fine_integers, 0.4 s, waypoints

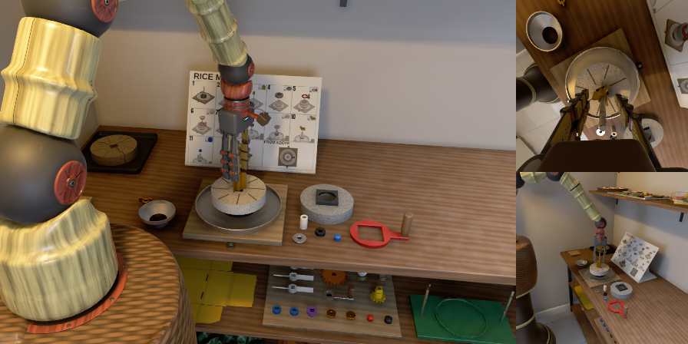R 591 -295 150, 0 0 -100, 80 -61 0, 54. Base. Camera -502 -225 840, 84 -9 -54, -11 -99 1
59080,-29511,14984,-28128,-13939,57,5387,0,0,0

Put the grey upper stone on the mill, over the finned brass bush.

59098,-29678,23683,-28114,-14010,31,5387,-6,-6,1
